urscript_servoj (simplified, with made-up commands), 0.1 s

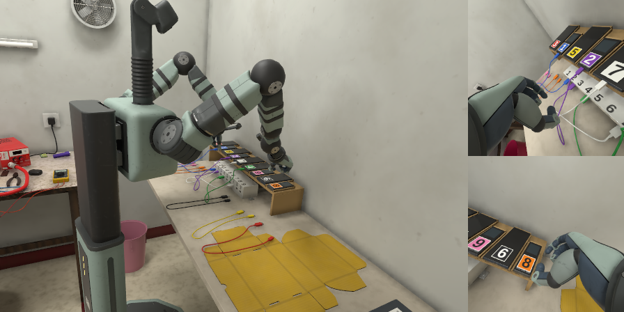R joints 145 30 10 124 6 20 9, 522 -191 201, 17 47 -87, 94 -34 0, 14, tips 14 21 91, 14 58 92, 5 36 63, -8 34 55. L joints 135 -6 38 107 67 -23 82, 476 157 193, 12 -3 -99, -20 -98 0, 11, tips 15 -23 90, 15 -56 92, 5 -37 62, -8 -33 56. Torso joints 751. Base. Camera -344 -933 647, 61 72 -33, 78 -63 8
right: servoj([2.5394, 0.5224, 0.1693, 2.1662, 0.1082, 0.3564, 0.1618])
right: rq_move(211)
right: set_thumb([0.014, 0.021, 0.091])
right: set_index([0.014, 0.058, 0.092])
right: set_middle([0.005, 0.036, 0.063])
right: set_ring([-0.008, 0.034, 0.055])
left: servoj([2.3604, -0.1122, 0.6716, 1.8671, 1.1697, -0.3950, 1.4228])
left: rq_move(219)
left: set_thumb([0.015, -0.023, 0.090])
left: set_index([0.015, -0.056, 0.092])
left: set_middle([0.005, -0.037, 0.062])
left: set_ring([-0.008, -0.033, 0.056])
set_torso([0.751])
set_base([0.000, 0.000, 0.0000])

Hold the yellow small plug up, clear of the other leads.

right: servoj([2.5399, 0.5192, 0.1722, 2.1682, 0.1104, 0.3581, 0.1660])
right: rq_move(212)
left: servoj([2.3615, -0.1085, 0.6704, 1.8713, 1.1684, -0.3917, 1.4234])
left: set_thumb([0.015, -0.022, 0.090])
left: set_index([0.015, -0.056, 0.091])
set_base([-0.016, -0.046, -0.0421])
